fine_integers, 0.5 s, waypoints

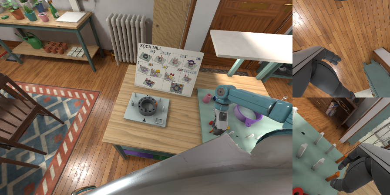R 209 -465 850, 0 0 -100, -87 50 0, 16, tips 15 25 124, 15 68 126, 6 44 74. L -258 381 718, -95 20 -25, -27 -9 96, 96, tips 15 12 123, 21 -106 124, 4 -106 125. Base. Head -21 54. Camera 96 -26 1504, 55 -21 -81, -36 -93 0
20889,-46497,84998,-15727,27178,4,1605,1517,2494,12427,1533,6827,12557,619,4371,7415,-25831,38128,71798,13967,-14923,-13069,9600,1521,1198,12310,2118,-10567,12424,410,-10621,12529,0,0,0,-3641,9422

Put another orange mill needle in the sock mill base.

20817,-46547,84960,-15747,27182,7,783,1517,2994,12427,1536,6114,12563,611,4305,7372,-25830,38123,71796,13969,-14922,-13069,9600,1521,1198,12310,2118,-10567,12424,410,-10621,12529,-1,-1,0,-3636,9421
